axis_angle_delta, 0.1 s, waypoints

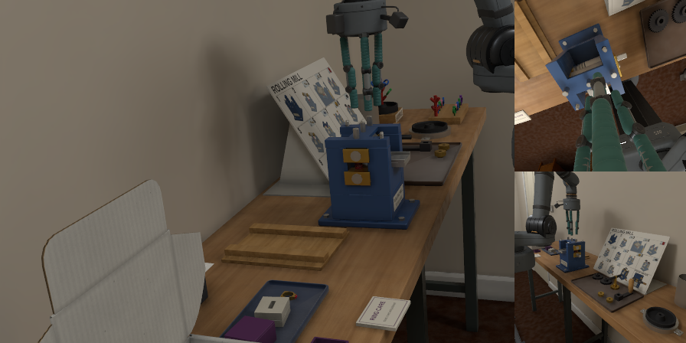R 436 86 240, 0 1 -100, 36 -93 -1, 37. Base. Camera 82 1393 511, 41 -87 -28, -91 -39 -12

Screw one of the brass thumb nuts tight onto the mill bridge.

position: -1.4 -9.3 -3.0; rotation: -0.11 0.09 0.99 3.5
base: 0.0 0.0 0.0
